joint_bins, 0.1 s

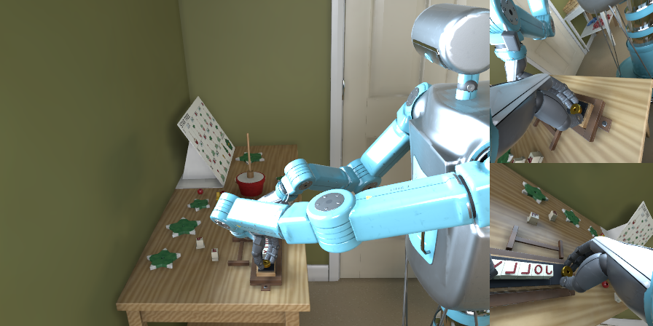R joints 35 20 -39 108 -3 -103 68, 509 -192 49, 1 0 -100, 83 -55 0, 21, tips 14 29 125, 24 65 125, 6 65 125. L joints 80 -2 -86 37 113 -77 -92, 509 -31 50, 0 0 -100, 56 83 0, 21, tips 15 -29 124, 24 -65 125, 7 -65 125. Torso joints 299. Base. Camera 434 915 729, 11 -92 -38, -99 -9 -7

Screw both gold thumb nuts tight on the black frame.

128 140 126 133 144 143 114 64 128 127 128 128 128 128 128 129 128 130 143 120 156 128 153 162 66 128 128 128 129 128 128 128 127 128 128 128 128 128
